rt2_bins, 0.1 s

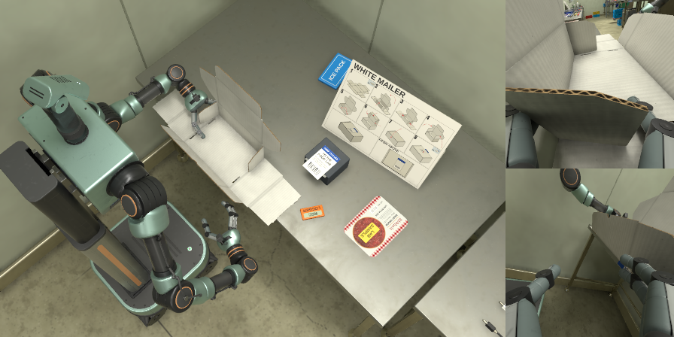R 253 -253 800, 28 96 -9, 86 -21 46, 86, tips 0 -52 145, 12 52 146, -12 51 147. L 487 1 826, -2 -91 -41, -98 10 -18, 110, tips 0 64 145, 12 -62 147, -12 -63 146. Base. Camera -42 -854 2672, 25 31 -92, 72 -69 -4

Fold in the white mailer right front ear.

0 128 128 128 128 128 128 81 128 128 128 128 128 128 128 128 128 128 128 128 128 128 128 38 128 128 128 128 127 128 128 128 128 128 128 128
